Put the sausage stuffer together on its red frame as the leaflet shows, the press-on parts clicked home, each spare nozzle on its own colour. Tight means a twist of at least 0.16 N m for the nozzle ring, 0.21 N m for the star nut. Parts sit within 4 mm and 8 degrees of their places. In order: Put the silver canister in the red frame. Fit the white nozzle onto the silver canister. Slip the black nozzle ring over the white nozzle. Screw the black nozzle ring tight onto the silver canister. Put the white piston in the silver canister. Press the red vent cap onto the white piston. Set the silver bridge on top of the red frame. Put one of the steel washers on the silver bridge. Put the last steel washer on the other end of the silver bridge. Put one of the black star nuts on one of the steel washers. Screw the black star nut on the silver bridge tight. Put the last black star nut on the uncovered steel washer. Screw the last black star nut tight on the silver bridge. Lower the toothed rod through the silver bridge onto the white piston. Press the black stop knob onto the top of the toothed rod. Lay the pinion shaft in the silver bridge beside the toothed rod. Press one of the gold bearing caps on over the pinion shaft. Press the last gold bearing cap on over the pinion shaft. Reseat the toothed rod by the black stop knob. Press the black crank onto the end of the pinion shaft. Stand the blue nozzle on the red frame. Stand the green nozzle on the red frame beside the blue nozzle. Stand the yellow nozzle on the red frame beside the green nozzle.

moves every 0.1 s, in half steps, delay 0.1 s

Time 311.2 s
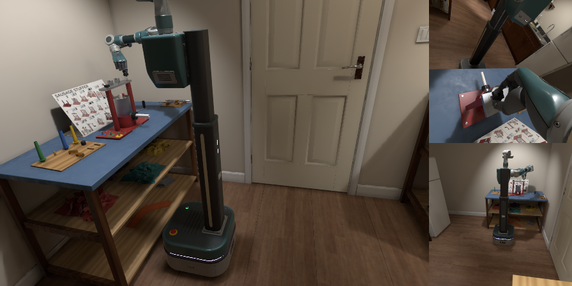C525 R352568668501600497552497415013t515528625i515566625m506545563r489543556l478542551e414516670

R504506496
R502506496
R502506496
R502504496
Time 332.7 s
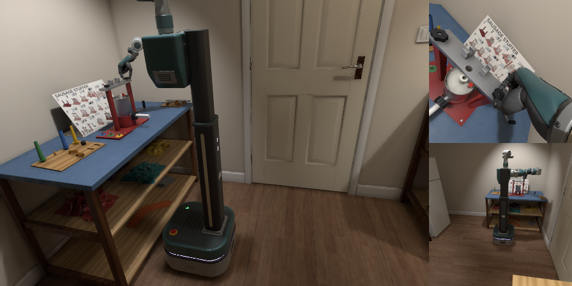C525 R353573668498600499401498511012t516529624i515568625m507545563r490543556l478542551e460524681

R502500496501592499500
R502500496501602499500e435476497
R502500496501610499500t500519494
R502498496501612499500
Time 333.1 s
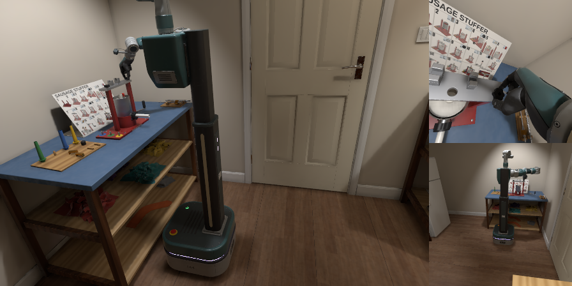C525 R353573668498600498431500572012t517529624i515568625m507545563r490543556l478542551e452521681

R501498499501612499500e396474478
R501498499503612497500
R503498497502604496500
R502500496500588497500e428486471
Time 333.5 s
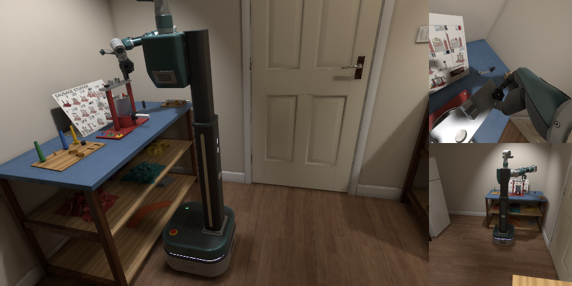C525 R353573668498600499504501600013t516528624i515567625m507545563r490543556l478542551e431516677

R503498497501560499500t500510497i502490497e450476475
R503498497501528499500t501500500i500499500
Rt500499500i500501500
R503498497500498500500t500499500i499502500
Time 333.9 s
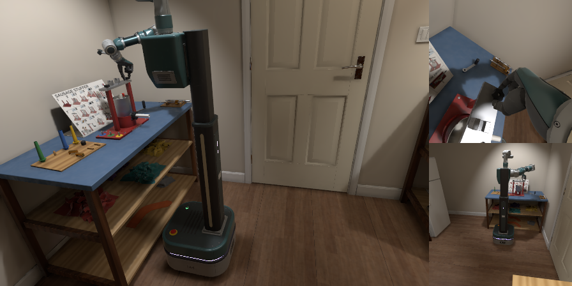C525 R353574668499600499539501592015t516527624i515568625m507545563r490543556l478542551e421513672

R503498497500480500500t500499500i500502500
R501498499500454500500t500498500i500503500
R501498499500428500500t499493500i500505500m500499504r500500503l500499501
R503498497500406500500t499495500i500503500m500498507r500499504l501497503e575506527
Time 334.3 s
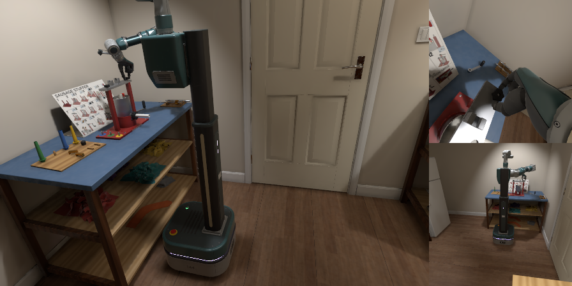C525 R353573668499600499518501598019t516524625i515571625m507545563r490543556l478542551e424513674

R503500497500392500500i500502500m500498507r500498507l501498505
R502498496500388503500m499499507l501499503
R500498497500390503500r500500503l500500502
R501498499500392503500m500501503r500500502l500500502e594530512
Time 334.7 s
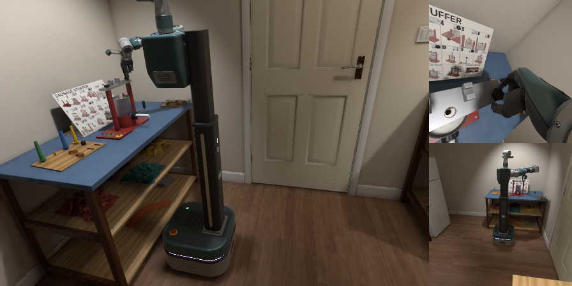C525 R353573668499600499444500583023t515520625i515574625m506543572r490540563l479539556e442516680

R500498497499398501500r500500502
R500498497500406503500r500500502
R499498499500412503500m500500501r500500502l501500502
R500498500499416501500
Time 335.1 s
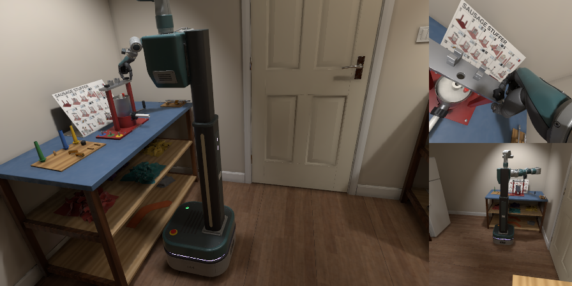C525 R353573668499600500403499525024t515520625i515574625m507544574r490541565l478539558e458521681

R500498500499418501500
R500498497499418501500
R500496497499414501500
R500496497499412501500
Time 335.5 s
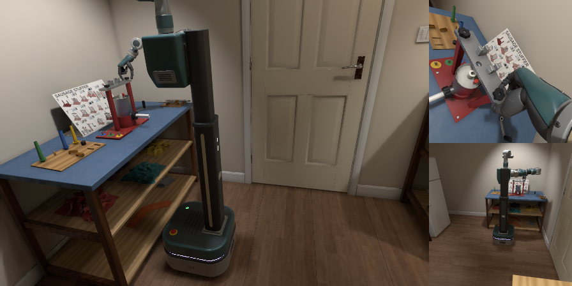C525 R353573668499600499406499466024t515520625i515574625m506544574r490541566l479539559e458523681

R500498497500406500500e436510498
R500500497500396500500
R500500494500390500500
R500498494500388500500e394498478
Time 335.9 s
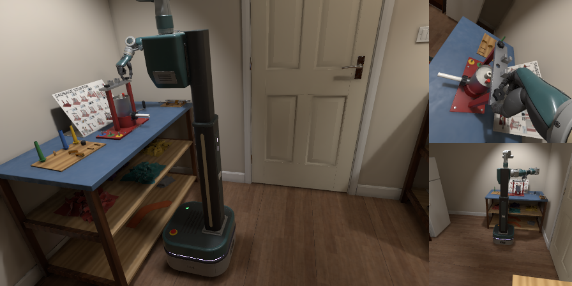C525 R353573669499600499451499413024t515520625i515574625m506544574r490541566l479539559e445524681

R502498496500388500500
R502498496500388500500t500501500e387488462
R502500496501398499500t500506500i500495500
R503496497501414499500
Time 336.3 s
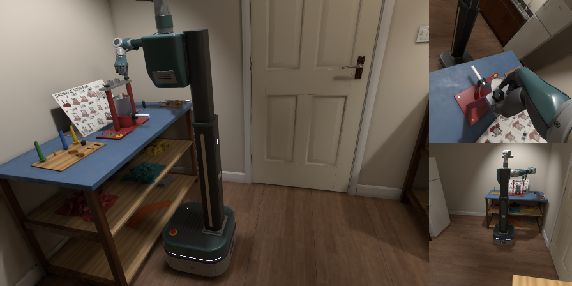C525 R352573668498600498529499404023t515520625i515574625m506544574r490541566l479539559e424523675

R506498497503442497500t500505500
R504498499503474497500t500505500i500495500
Rt499500500
Ri500495500
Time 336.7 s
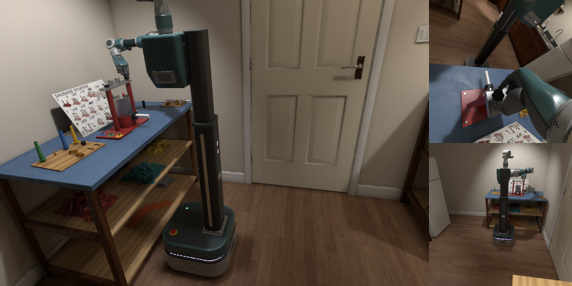C525 R353573668499600498559499419015t515526625i515568625m506544574r490541566l479539559e414523671

Rt500505499
R502500496501518501500t501514497i502489497m500500498r500500498l500500498
R501500499501546501500t502522494i503482494m500500497r500500497e528500516
R504500499500576500500t502522493i503480493m500500497l501500497
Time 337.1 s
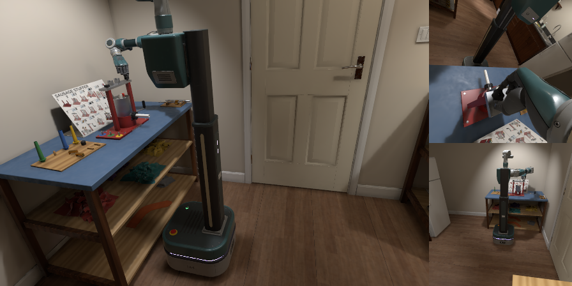C525 R353573668499600499552500414013t514527625i516566625m506544573r490541565l479539558e415523671

R504500499500598500500t503522493i503479493m500500497r500500497e579500534
R503500497500608500500m500500497r500500497l501501497
R503498497500612500500m500500497
R503498497501612501500t505521493m500500497r500500497l500500498
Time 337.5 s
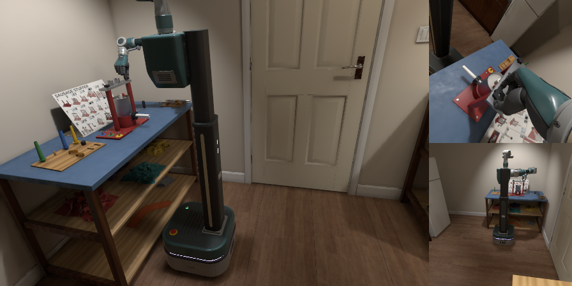C525 R353573668499600499484499401011t513528624i516566625m507544569r490541562l479540555e430523678

R504500499501614501500m500500497l500500498e604502517
R504500499500608503500
R503498497500598503500i502479493m500500497r500501497l500501498
R503500497499590501500
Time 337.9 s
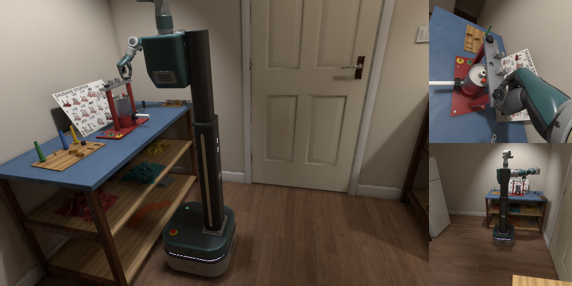C525 R353573668499600499419499442011t514529624i516566625m507544566r490540559l479540553e451523681

R503500497500588500500
R503498497501584501500m500501498r500501499l500501499
R503498497503584500500
R503500497501586499500e489488499
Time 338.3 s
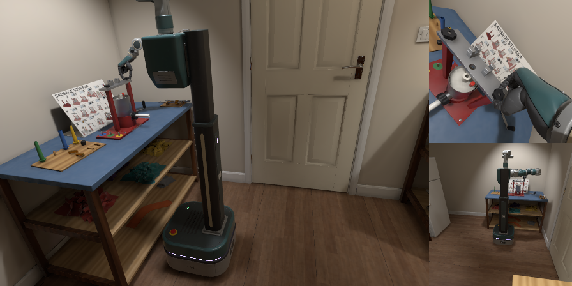C525 R353573668498600499400498500011t515529624i515567625m507544563r490542557l478541551e460525681

R503500497501586499500t503520494r500501499l500501500
R503498497501594499500
R503500497501604499500
R502500496501612499500e411474491
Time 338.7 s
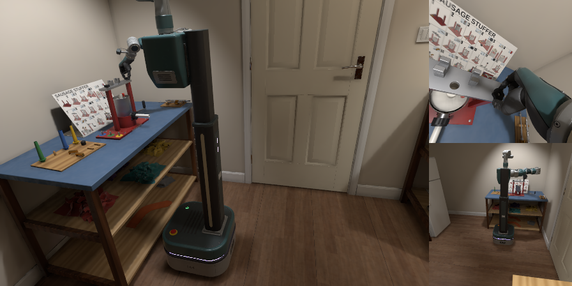C525 R353573668499600498421500562012t516529624i515566625m507545562r490543556l478542551e455522681

R502498496501612499500
R502498496501612499500e398474476
R502500496501612499500
R503498497501600499500e414490470
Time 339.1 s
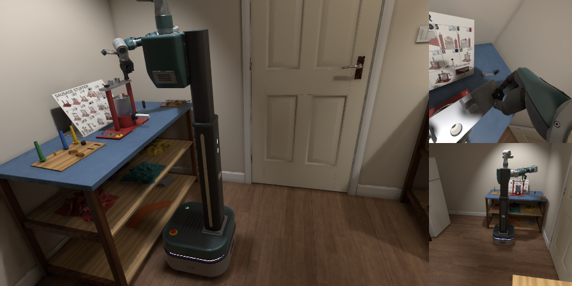C525 R353574668498600499491501600012t516529624i515566625m507545562r490543556l478542551e435517678

R503498497501582499500t500518494i503482494e434482471
R503498497501548499500t500508498i501492498
R503498497500518500500t501500500i500501500
Rt501499500i500501500
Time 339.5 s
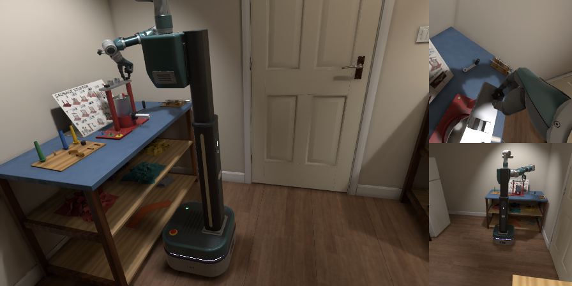C525 R353574668499600500539501592013t516528624i515566625m507545562r490543556l478542551e421514673

R503498497500496500500t501499500i500502500
R500500497500474500500t500499500i500502500
R500500497500446500500t499496500i500504500m500500501r500500501e537494515
R503498497500418500500t499493500i500506500m500499505r500498503l500500503
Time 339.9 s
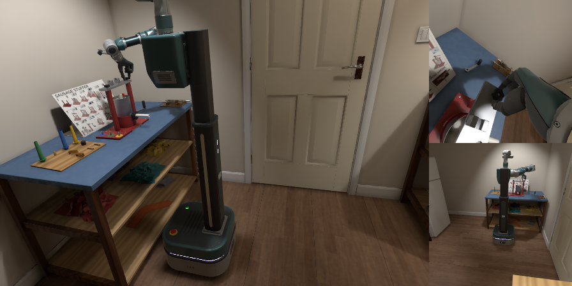C525 R353574668499600499527501596016t517525625i515569625m507545562r490543556l478542551e422514673

R504496499500400500500i500504500m500498507r500498506l501498505
R503498497500392500500t499497500m500498507r500499504l501497506
R500498497500390503500m500500506r500500502l500499503e606528525
R500498497500390503500m500501505r500500502l500500502
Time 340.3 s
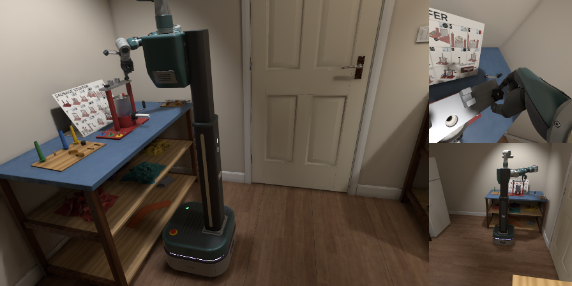C525 R353574668500600499457501590024t516519625i515574625m507542570r490541561l479540556e438515679

R500498497500392503500l500499502
R500498497500398503500r500500502l501499503
R500498500500408503500r500500502l500500502
R500498500499414501500r500500502l500500501
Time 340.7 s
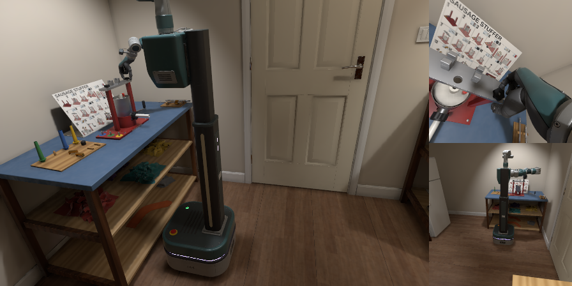C525 R353574668499600500407499536024t515519625i515574625m507544574r490541563l479539559e456522681

R499498499499416501500e513502499
R500498497499418501500r500499502
R500496497500418503500
R501498499499414501500
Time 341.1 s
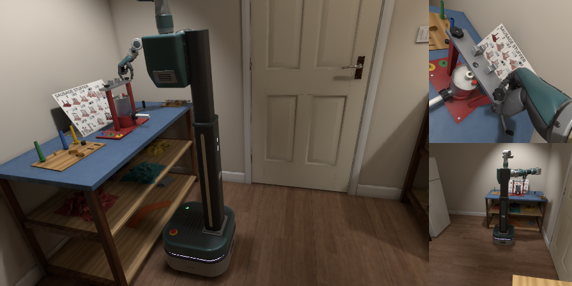C525 R353573668499600500403499476024t515519625i515574625m507544574r490540566l478539560e459523681

R500496500499410501500e452512500
R497498497500402500500
R500500494500394500500
R500498494500390500500
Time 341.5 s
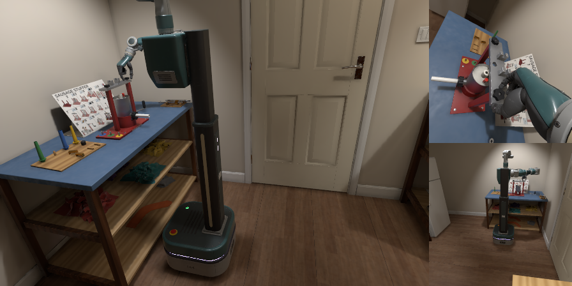C525 R353573669499600499439499421024t515519625i515574625m507544574r490540566l478539560e449524681

R502498496500388500500
R502498496500388500500e387494467
R502498496501390499500t499503500i500498500e396482459
R502498496501404499500t499506500i500495500
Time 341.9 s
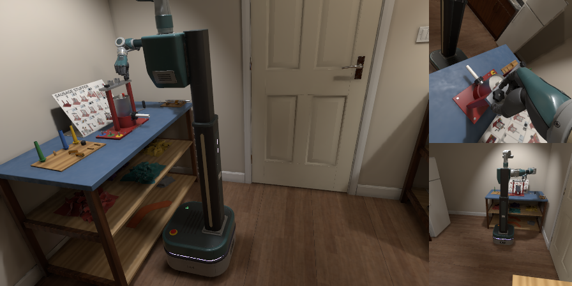C525 R353574668498600498515498401024t515519625i515574625m507544574r490540566l478539560e428524677

R503496497501420499500t500506500i500495500
R504498499501452499500t500506500i500495500
Rt500505500i500495500
R503498497504496499500t500500499i500495500
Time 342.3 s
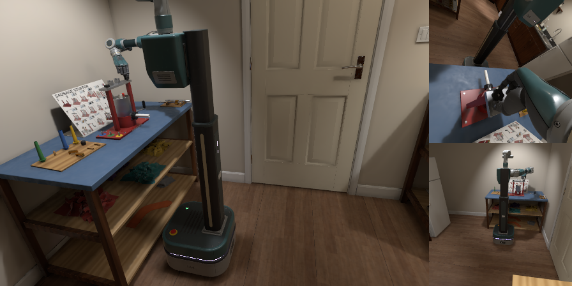C525 R352574668498600498559499419016t515525625i515568626m507544574r490540566l478539560e415523671

R503498497t500504499i500497499
R503498497501500499500t501513497i502489497m500500498r500501498l501500498
Rt502521494i503483494m500500497r500500497
R503498497500504500500t501517496i502486496l501501497
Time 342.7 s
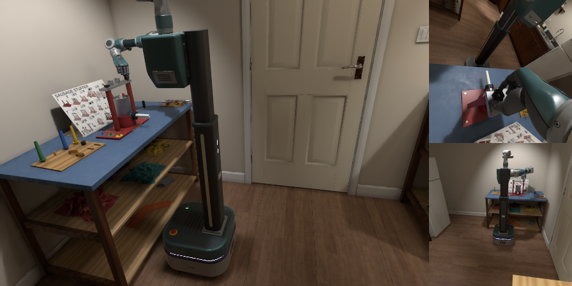C525 R353574668499600499559500419014t515526625i515566625m507544573r490540565l479539559e414522671

R503498497501526501500i502485496m500500497r500500497
R503498497501556501500m500500497r500500497l501500498e536500519
R503498497500584500500t502516496m500500497r500500497l500500498
R503498497500600500500t504517495i503484495m500500497r500500497l500500498
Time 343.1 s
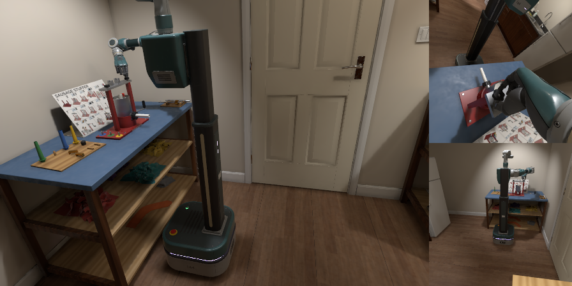C525 R353574668499600499535500406013t513527624i515566625m507544569r491540562l479540556e418523673

R501500499500610500500t505519494i503483494m500500497r500500497l500500498e600504533
R501498499499612501500t505521494i503480494m500500497l500501498
R504498499500612503500t505521493i503479493m500500497r499501498l500501498
R504498499501612501500m500500497l500501498
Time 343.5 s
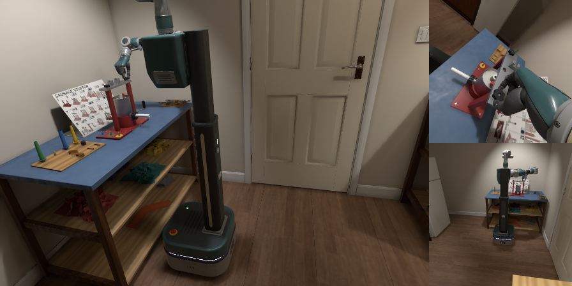C525 R353573668499600499459499409012t513528624i516566625m507544565r491540559l479540553e437523680

R503498497501604501500m500501498r500501498
R503498497500596503500e566498502
R503498497500590503500
R503498497501586501500t506520494r499502499l500501499
